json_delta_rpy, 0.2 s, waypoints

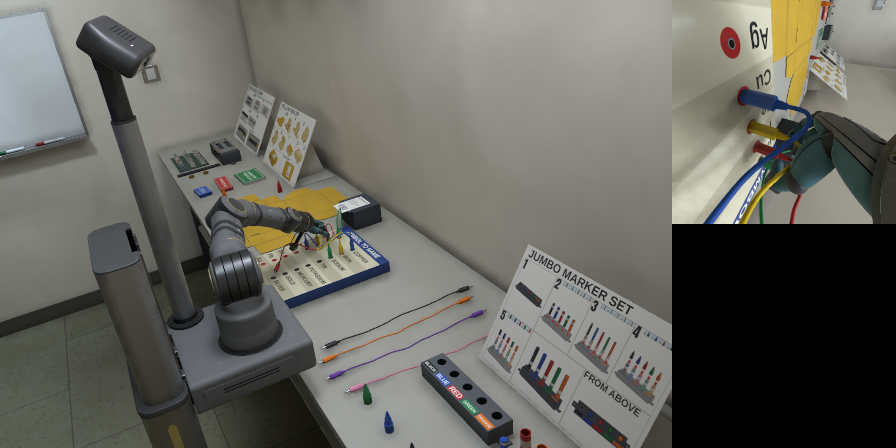R 469 523 72, 76 -10 -64, 13 99 0, 13, tips 14 21 90, 14 57 91, 5 37 62. Base. Camera -111 -1135 981, 31 84 -45, 90 -41 -14

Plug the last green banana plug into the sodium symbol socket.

{"arm": {"position": {"x": 5.0, "y": -1.4, "z": -13.2}, "rotation": {"roll": 0.1, "pitch": -0.1, "yaw": 0.1}, "grip": 0.17, "thumb": {"thumb_x": 0.0, "thumb_y": 0.2, "thumb_z": 0.0}, "index": {"index_x": -0.1, "index_y": 0.0, "index_z": -0.1}}, "base": {"forward": -0.1, "left": 0.0, "turn_left": 0.0}}
